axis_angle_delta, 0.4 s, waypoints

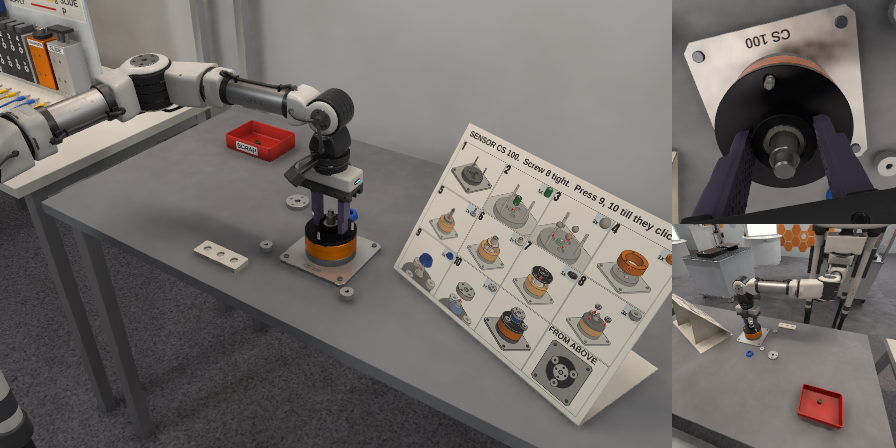R 671 -403 78, 0 0 -100, -1 100 0, 43. Base. Camera -76 -909 693, 69 46 -57, 55 -83 0

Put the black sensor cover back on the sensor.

position: 0.0 0.0 -0.1; rotation: -0.89 0.45 0.10 0.2; gripper: 5.7
base: 0.0 0.0 0.0
